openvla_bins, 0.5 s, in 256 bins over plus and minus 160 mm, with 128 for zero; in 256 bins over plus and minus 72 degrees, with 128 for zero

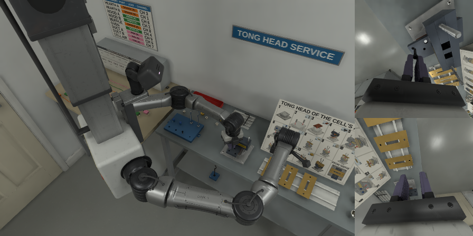R 448 195 1135, 8 67 74, -57 64 -51, 28. L 274 135 1314, 8 67 74, 97 -24 11, 9. Base. Camera 1215, -8 -67 -74

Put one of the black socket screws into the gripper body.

128 128 128 128 128 128 75 146 133 134 128 128 128 0 128 128 128
